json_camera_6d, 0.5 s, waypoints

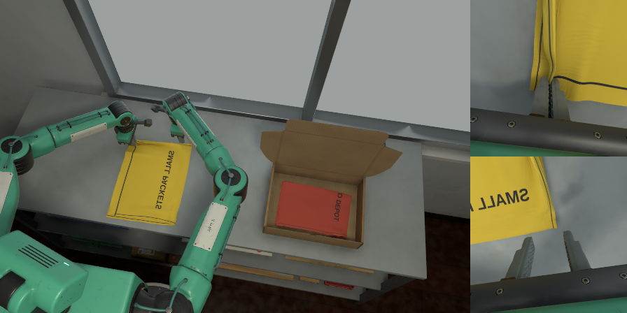R -201 -84 1560, 0 44 90, 15 -88 44, 40. L -415 -58 1637, 1 47 88, -15 87 -46, 2. Base. Camera 1457, 0 -45 -89
{"right": {"position": [-0.201, -0.084, 1.560], "rotation": [-0.988, -0.139, 0.067, 0.155, -0.885, 0.440], "gripper": 0.040}, "left": {"position": [-0.415, -0.058, 1.637], "rotation": [0.988, 0.131, -0.077, -0.152, 0.875, -0.460], "gripper": 0.002}, "base": [0.000, 0.000, 0.000]}

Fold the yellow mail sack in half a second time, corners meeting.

{"right": {"position": [-0.201, -0.084, 1.561], "rotation": [-0.988, -0.139, 0.068, 0.154, -0.884, 0.441], "gripper": 0.040}, "left": {"position": [-0.413, -0.063, 1.646], "rotation": [0.989, 0.133, -0.071, -0.150, 0.832, -0.534], "gripper": 0.000}, "base": [0.000, 0.000, 0.000]}
